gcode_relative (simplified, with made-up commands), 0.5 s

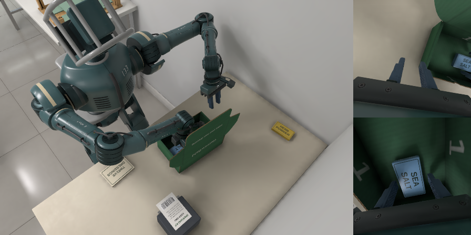R 392 114 29, 1 -4 -100, 100 -9 1, 69. L 365 340 131, 27 0 -96, 0 -100 0, 34. Base. Camera 759 -287 1046, -40 40 -82, 68 74 3

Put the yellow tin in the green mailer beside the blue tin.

T1 G91 G1 X-18.4 Y-27.0 Z69.6 A2.7 B-2.4 C-16.9 S69.3
T2 G91 G1 X83.1 Y62.7 Z-21.7 A0.2 B-3.8 C1.7 S82.4
